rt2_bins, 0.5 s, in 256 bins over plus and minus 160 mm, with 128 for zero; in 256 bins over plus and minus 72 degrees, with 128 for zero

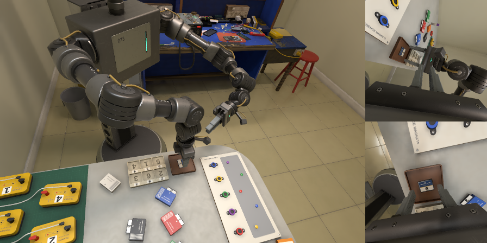R 556 -145 48, 0 0 -100, 80 -59 0, 56. L 590 -23 164, -12 -95 -30, -5 -29 95, 16. Camera 785 -562 801, -35 58 -74, 79 60 9

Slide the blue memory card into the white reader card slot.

0 128 127 115 128 128 128 124 128 128 128 128 128 128 218
